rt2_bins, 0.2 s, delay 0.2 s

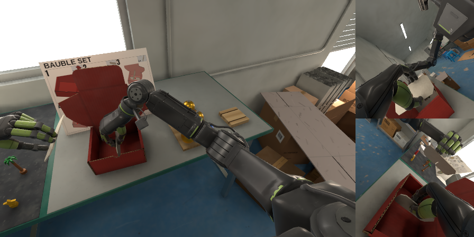R 539 13 73, 11 4 -99, 7 100 4, 0, tips 16 41 124, 24 54 125, 7 54 124, -10 43 56, -22 42 51. L 512 180 180, -9 -74 -67, 27 63 -73, 46, tips 14 -15 124, 23 -75 125, 6 -77 125, -10 -43 57, -22 -41 52. Base. Camera 100 -32 533, 68 -30 -67, -40 -92 0

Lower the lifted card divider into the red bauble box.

0 128 128 127 128 128 128 255 128 128 128 128 128 128 128 128 128 128 128 128 128 128 128 128 128 128 128 128 128 174 128 128 128 128 128 128 128 128 128 128 128 128 128 128 128 128 128 128
